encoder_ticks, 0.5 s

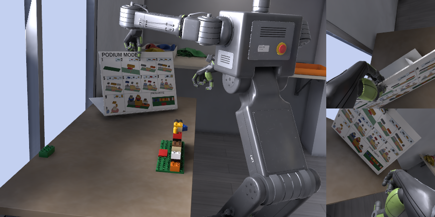R joints 63 19 -90 126 27 -92 80, 346 36 895, 0 1 -100, 93 37 0, 26, tips 17 18 107, 16 76 108, 6 43 74, -10 40 66, -21 39 59. L joints 97 48 -92 79 84 -82 44, 559 296 1025, -36 -9 -93, -91 -20 37, 0, tips 15 -40 124, 23 -51 125, 6 -52 125, -10 -40 59, -21 -40 54. Torso joints 443. Base. Camera -1204 962 1293, 87 -41 -27, -41 -91 6
2760,2269,1024,3486,2353,1004,2964,26,17,18,107,16,76,108,6,43,74,-10,40,66,-21,39,59,3150,2589,996,2944,2999,1115,2550,0,15,-40,124,23,-51,125,6,-52,125,-10,-40,59,-21,-40,54,443,0,0,2048

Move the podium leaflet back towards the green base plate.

2760,2269,1024,3485,2353,1003,2964,26,16,18,106,16,76,108,6,43,74,-10,40,67,-21,39,59,3193,2759,1021,3147,2996,1018,2731,0,19,-72,107,19,-34,118,5,-37,116,-10,-42,56,-22,-42,51,443,0,0,2048
